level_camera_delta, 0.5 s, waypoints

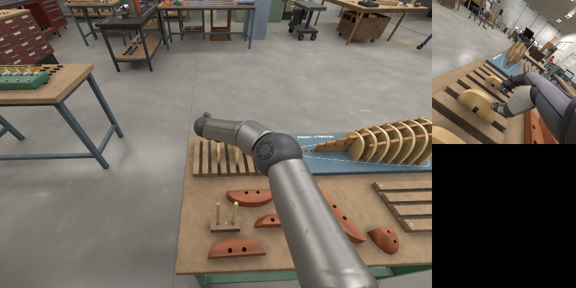R 86 521 508, 18 94 30, 98 -19 3, 26, tips 12 20 105, 20 58 105, 5 59 105, -8 34 55. Base. Camera 647, 0 72 69, 100 0 0

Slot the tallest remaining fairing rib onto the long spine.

R505545500500500500500t500500500i500500500m500500500r500500500 B500500500
